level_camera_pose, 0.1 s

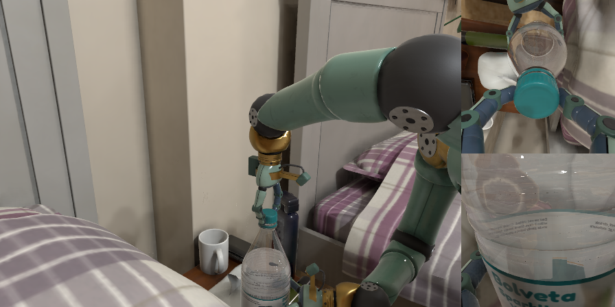R 63 447 525, -97 8 22, 22 1 98, 77, tips 0 -35 98, 0 54 91. L 61 292 534, 0 100 0, -59 0 -81, 24, tips 0 17 96, 0 -18 96. Camera 605, 0 32 95, 100 0 0
R516612381403508522522501598077t500500500i500500500 L515573383500600500441500419024t500500500i500500500

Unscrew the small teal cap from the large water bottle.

R516612381403508522522501598062t500543482i500428479 L515573384500600500412500452009t500465473i500543453
